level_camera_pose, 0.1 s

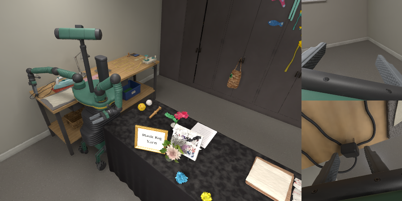R -1378 1168 1827, 7 96 -27, 74 -23 -63, 55. L -515 1073 1222, -84 11 -54, -48 31 82, 110. Base. Camera 1266, 1 57 82, 100 -1 0
R156792707507596473574477437055 L371768555416511446452531582110 B500500500

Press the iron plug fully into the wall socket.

R156796706507596473574476437055
